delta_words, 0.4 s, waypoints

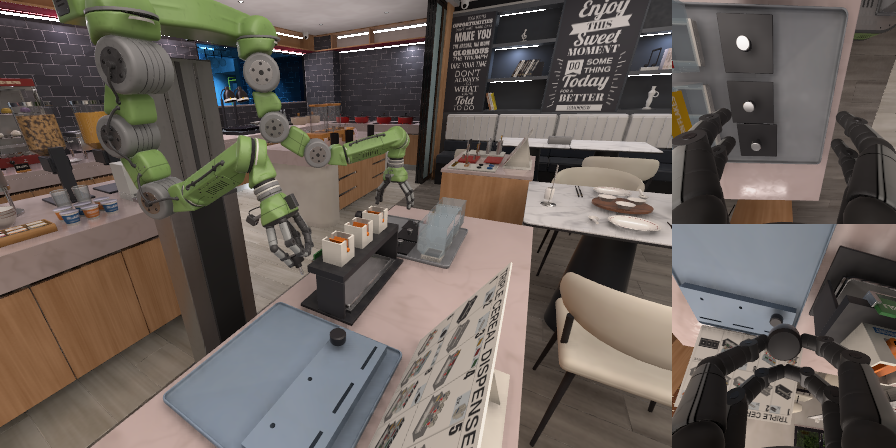R -93 336 612, 41 87 -27, 34 13 93, 30, tips 19 -23 146, 18 24 146, -18 5 140, -18 -5 140. L 225 410 1170, 0 100 0, -85 0 53, 118, tips 18 66 147, 18 -67 147, -18 -67 147, -18 67 147. Base. Camera 559, -1 39 92, 100 3 0

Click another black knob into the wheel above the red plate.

R left 12 down 13 away 136 tipnear 13 tipright 21 close 15t500534483i500453473m500474482r500526482 L right 0t500501500i500500500r500500500 B500500500
